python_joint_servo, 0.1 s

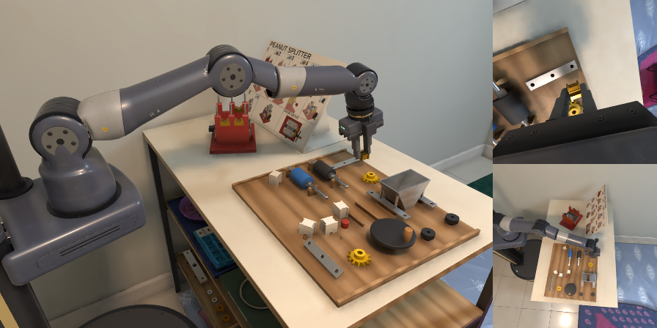R joints 24 81 14 3 73 -97, 737 -288 910, 21 -4 -98, 93 -29 21, 23. Torso joints 550. Base. Camera -92 -787 1423, 54 67 -51, 76 -65 -3
arm.servo_j([0.418, 1.422, 0.239, 0.053, 1.270, -1.697])
arm.gripper.move(0.023)
torso.move(0.550)
base.move(0.000, 0.000, 0.000)

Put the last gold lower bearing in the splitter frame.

arm.servo_j([0.418, 1.423, 0.235, 0.053, 1.271, -1.697])
arm.gripper.move(0.000)
base.move(-0.003, 0.002, 0.000)
